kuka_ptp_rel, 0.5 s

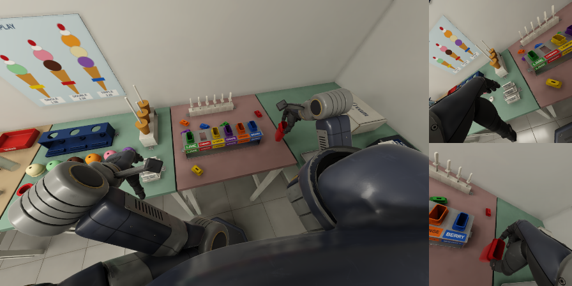R joints 94 45 -58 120 38 -98 19, 374 -447 972, 0 -1 -100, 88 -48 0, 28, tips 15 15 124, 15 73 126, 7 43 71, -10 40 63, -21 39 57. L joints -77 50 49 142 -60 -115 -28, 327 117 1025, 0 0 -100, -100 0 0, 96, tips 15 12 123, 21 -106 124, 4 -106 125, -13 -107 122, -28 -104 102. Torso joints 570. Base. Camera 99 -28 1421, 54 -20 -82, -36 -93 0

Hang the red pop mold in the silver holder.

R: PTP_REL {A1 -17.07, A2 19.73, A3 -5.33, A4 3.94, A5 10.59, A6 -4.31, A7 26.36}
R: GRIP(13.0)
R: SET_thumb({thumb_x -0.2, thumb_y 1.8, thumb_z -0.1})
R: SET_index({index_x 0.0, index_y -1.2, index_z -0.4})
R: SET_middle({middle_x 0.0, middle_y 0.1, middle_z -4.0})
R: SET_ring({ring_x 0.2, ring_y 0.9, ring_z -4.3})
R: SET_little({little_x -0.7, little_y 1.8, little_z -3.8})
L: PTP_REL {A1 -0.12, A2 -0.09, A3 0.01, A4 0.06, A5 0.00, A6 0.01, A7 0.09}
